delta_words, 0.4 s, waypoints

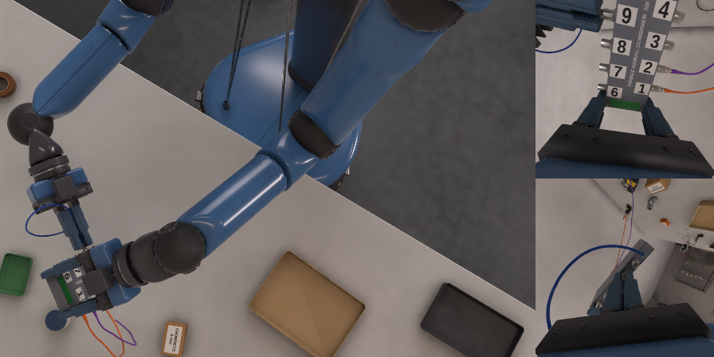R -333 1014 33, 38 19 -91, 76 50 42, 7. L -333 923 -50, -89 33 -31, 38 19 -91, 60. Base. Camera 1326, 0 99 14, 100 0 0

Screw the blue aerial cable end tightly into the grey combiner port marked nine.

R right 0 tipaway 20 cw 10 tipright 48 close 7 L up 1 away 1 tipaway 1 close 10 B499500500
